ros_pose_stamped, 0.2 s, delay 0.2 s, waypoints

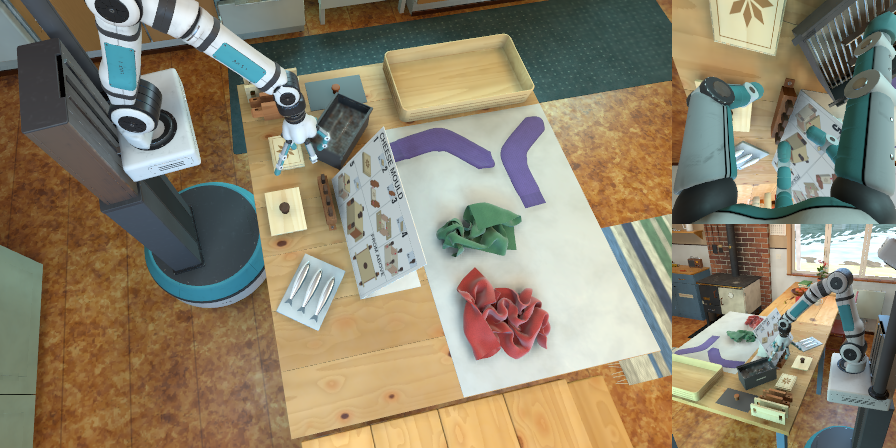R 480 -157 160, 13 -16 -98, 68 -71 21, 67, tips 0 -51 147, 109 -35 133, 22 30 140, -21 29 138, -113 -37 129. Base. Camera 326 -839 1252, 14 36 -92, 95 -32 2
pose: {position: {x: 0.4803, y: -0.1571, z: 0.1599}, orientation: {x: 0.923, y: 0.370, z: 0.033, w: 0.099}}
gripper: {position: 0.0665}
thumb: {thumb_x: 0.0000, thumb_y: -0.0505, thumb_z: 0.1468}
index: {index_x: 0.1087, index_y: -0.0351, index_z: 0.1330}
middle: {middle_x: 0.0221, middle_y: 0.0303, middle_z: 0.1397}
ring: {ring_x: -0.0210, ring_y: 0.0289, ring_z: 0.1377}
little: {little_x: -0.1127, little_y: -0.0367, little_z: 0.1290}
base: {forward: 0.0000, left: 0.0000, turn_left: 0.000}

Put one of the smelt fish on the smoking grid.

pose: {position: {x: 0.4300, y: -0.2468, z: 0.1600}, orientation: {x: 0.924, y: 0.370, z: 0.030, w: 0.089}}
gripper: {position: 0.0445}
thumb: {thumb_x: 0.0000, thumb_y: -0.0328, thumb_z: 0.1337}
index: {index_x: 0.1124, index_y: -0.0363, index_z: 0.1292}
middle: {middle_x: 0.0162, middle_y: 0.0225, middle_z: 0.1327}
ring: {ring_x: -0.0160, ring_y: 0.0220, ring_z: 0.1321}
little: {little_x: -0.1124, little_y: -0.0370, little_z: 0.1292}
base: {forward: 0.0002, left: -0.0001, turn_left: 0.000}
